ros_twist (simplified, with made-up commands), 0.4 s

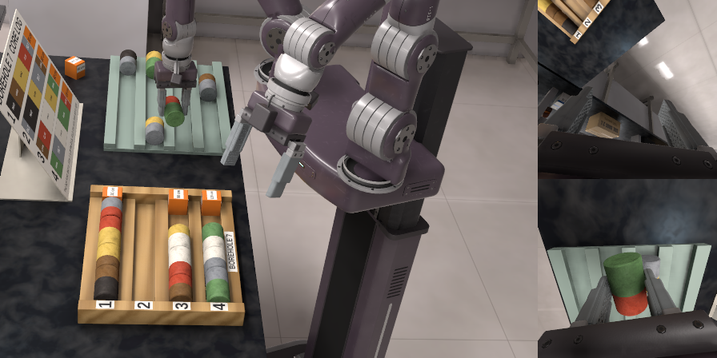R 226 -405 965, 0 -1 -100, 98 -18 0, 47. L 377 297 1295, 37 13 -92, -32 95 0, 94. Base. Camera 922 1259 2080, -42 -70 -58, -89 43 13

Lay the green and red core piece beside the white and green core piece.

right_twist: {linear: {x: 0.194, y: 0.116, z: 0.009}, angular: {x: -0.01, y: 0.00, z: 0.65}}
right_gripper: {position: 0.033}
left_twist: {linear: {x: 0.004, y: -0.001, z: -0.001}, angular: {x: 0.00, y: 0.00, z: 0.00}}
left_gripper: {position: 0.094}
cmd_vel: {linear: {x: 0.000, y: 0.000}, angular: {z: 0.000}}
